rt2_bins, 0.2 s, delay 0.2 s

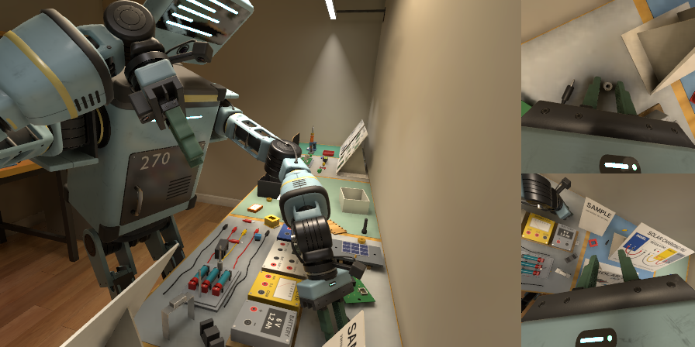R 465 -251 404, 62 1 -79, 63 -61 49, 36. L 653 -45 24, 44 -17 -88, -37 -93 0, 27. Base. Camera 777 -544 505, -53 80 -29, 83 56 5

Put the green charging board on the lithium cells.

0 128 128 128 128 128 128 172 128 128 128 128 128 128 254 128 128 128
